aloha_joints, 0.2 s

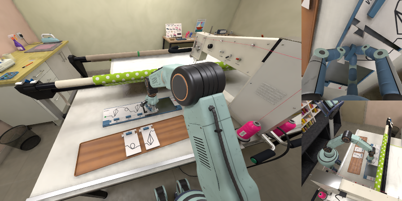R joints -6 32 86 -1 52 6, 543 62 50, 3 0 -100, 100 2 3, 10, tips 0 -12 143, 11 9 144, -9 9 143. Torso joints 229. Base. Head -14 44. Camera 55 190 630, 70 -17 -70, -24 -97 0
[-0.112, 0.551, 1.496, -0.025, 0.899, 0.101, 0.07, 0.000, -0.012, 0.143, 0.011, 0.009, 0.144, -0.009, 0.009, 0.143, 0.229, 0.000, 0.000, 0.000, -0.244, 0.769]

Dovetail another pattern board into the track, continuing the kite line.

[-0.113, 0.550, 1.496, -0.029, 0.900, 0.105, 0.12, 0.000, 0.009, 0.130, -0.018, -0.010, 0.119, 0.017, -0.010, 0.120, 0.229, 0.000, 0.000, 0.000, -0.244, 0.769]
